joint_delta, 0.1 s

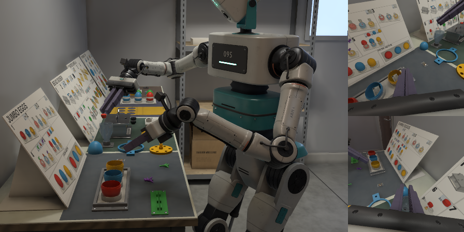R joints -9 70 8 123 -107 45 -1, 506 -300 954, 71 41 -57, 50 -87 0, 15. L joints 31 22 -32 104 -126 64 -17, 548 5 895, 44 -69 -58, -84 -54 1, 1. Torso joints 342. Base. Camera 1081 1181 1325, -50 -83 -24, -86 51 1

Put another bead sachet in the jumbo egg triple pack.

L523511522444506482489499 B500500500
